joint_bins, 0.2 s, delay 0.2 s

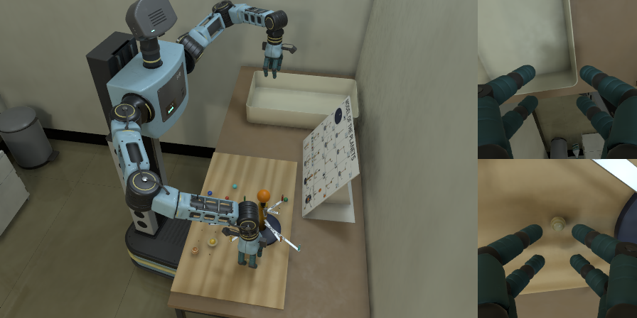R joints 80 56 -97 75 86 -70 -68, 550 -371 41, 8 0 -100, 1 100 0, 28, tips 19 -22 131, 19 22 131, -19 22 131, -19 -22 131. L joints 145 82 -127 115 104 -103 122, 387 370 272, 0 0 -100, 0 -100 0, 43, tips 19 30 131, 19 -29 131, -19 -29 131, -19 29 131. Torso joints 670. Base. Camera 738 -1008 1175, -24 66 -71, 94 34 0

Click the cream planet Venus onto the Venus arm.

126 127 128 126 128 130 128 63 128 128 128 128 128 128 128 128 128 128 128 128 128 128 128 128 128 128 128 98 128 128 128 128 128 128 128 128 128 128 128 128 128 128 128 128
